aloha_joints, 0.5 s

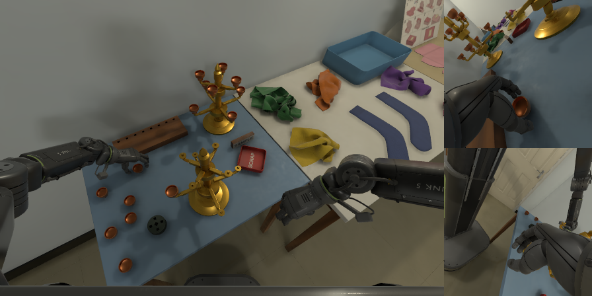R joints 78 71 -114 128 -81 42 116, 293 -181 182, 0 0 -100, -26 97 0, 20, tips 13 23 105, 20 56 105, 5 56 106, -8 34 55, -18 33 50. L joints 57 43 -104 46 -27 38 82, 533 329 24, 0 0 -100, -52 85 0, 54, tips 13 -6 105, 20 -73 106, 6 -73 106, -8 -34 55, -18 -32 50. Torso joints 871. Base. Head 0 54. Camera 127 0 731, 58 0 -81, 0 -100 0
[1.004, 0.755, -1.813, 0.804, -0.475, 0.661, 1.439, 0.67, 0.013, -0.006, 0.105, 0.020, -0.073, 0.106, 0.006, -0.073, 0.106, -0.008, -0.034, 0.055, -0.018, -0.032, 0.050, 1.363, 1.241, -1.997, 2.235, -1.409, 0.729, 2.025, 0.25, 0.013, 0.023, 0.105, 0.020, 0.056, 0.105, 0.005, 0.056, 0.106, -0.008, 0.034, 0.055, -0.018, 0.033, 0.050, 0.871, 0.000, 0.000, 0.000, 0.001, 0.950]

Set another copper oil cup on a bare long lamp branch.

[1.002, 0.754, -1.812, 0.803, -0.474, 0.660, 1.438, 0.54, 0.013, -0.011, 0.105, 0.020, -0.067, 0.106, 0.005, -0.064, 0.106, -0.008, -0.034, 0.055, -0.018, -0.032, 0.050, 1.363, 1.241, -1.997, 2.235, -1.408, 0.729, 2.025, 0.26, 0.013, 0.023, 0.105, 0.020, 0.056, 0.105, 0.005, 0.056, 0.105, -0.008, 0.034, 0.055, -0.018, 0.033, 0.050, 0.871, 0.000, 0.000, 0.000, 0.003, 0.949]
